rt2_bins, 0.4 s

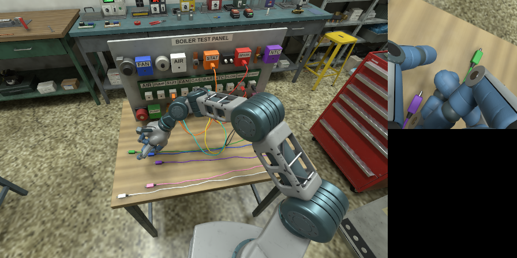R 392 447 80, -25 60 -76, 96 7 -26, 6, tips 0 -39 157, -23 0 98, 0 -14 135, -1 0 151. Base. Head 9 50. Camera 17 175 698, 64 10 -76, 15 -99 0

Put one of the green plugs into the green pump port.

0 156 178 103 129 128 161 238 128 128 128 128 128 128 128 128 128 128 128 128 128 128 128 128 128
